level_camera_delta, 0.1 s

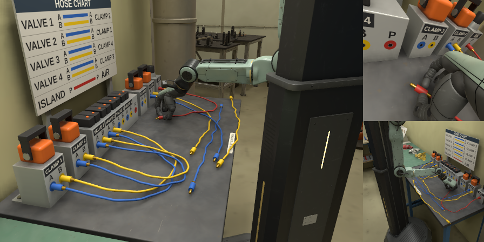R -76 462 1118, -15 99 -9, -48 0 87, 4, tips 23 40 129, 27 71 130, 8 54 75, -13 52 66. Base. Camera 462, 0 39 92, 100 0 0

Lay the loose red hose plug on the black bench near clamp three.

R500500500500500500511t499492500i498509500m500499508r500497508 B500500500
